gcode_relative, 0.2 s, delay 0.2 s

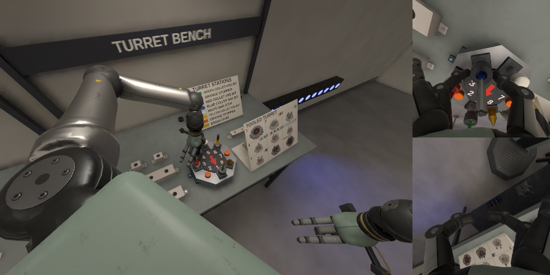R 372 -263 202, -3 5 -100, -51 86 6, 18, tips 0 -19 129, 23 102 129, 0 17 131, -23 102 129. L 454 317 122, -2 1 -100, 100 -2 -2, 39, tips 0 29 144, 23 -102 129, 0 -27 146, -23 -101 131. Base. Head 32 50. Camera 120 41 749, 54 34 -77, 54 -84 0

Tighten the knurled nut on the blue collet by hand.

T1 G91 G1 X0.0 Y0.0 Z0.0 A0.0 B0.0 C0.0 S18.2
T2 G91 G1 X0.3 Y0.5 Z0.3 A0.0 B0.1 C-22.2 S19.3
T2 M100 (thumb) 0.0 -23.7 -10.0
T2 M100 (index) 0.0 4.6 3.6
T2 M100 (middle) 0.0 32.1 -18.6
T2 M100 (ring) 0.0 6.1 5.4
